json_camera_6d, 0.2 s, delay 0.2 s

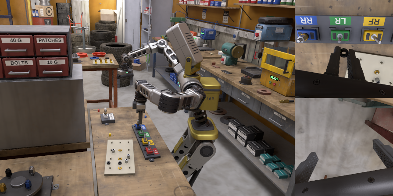R -170 -99 1958, -4 93 36, -76 21 -62, 110. L -40 128 1441, -4 93 36, 3 36 -93, 15. Base. Camera 757, 4 -93 -36
{"right": {"position": [-0.170, -0.099, 1.958], "rotation": [0.652, 0.298, -0.697, -0.757, 0.209, -0.619], "gripper": 0.110}, "left": {"position": [-0.040, 0.128, 1.441], "rotation": [0.999, 0.024, 0.046, 0.034, 0.363, -0.931], "gripper": 0.015}, "base": [0.000, 0.000, 0.000]}

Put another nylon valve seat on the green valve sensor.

{"right": {"position": [-0.170, -0.099, 1.958], "rotation": [0.652, 0.298, -0.697, -0.757, 0.209, -0.619], "gripper": 0.110}, "left": {"position": [-0.033, 0.128, 1.454], "rotation": [0.999, 0.021, 0.045, 0.035, 0.369, -0.929], "gripper": 0.000}, "base": [0.000, 0.000, 0.000]}
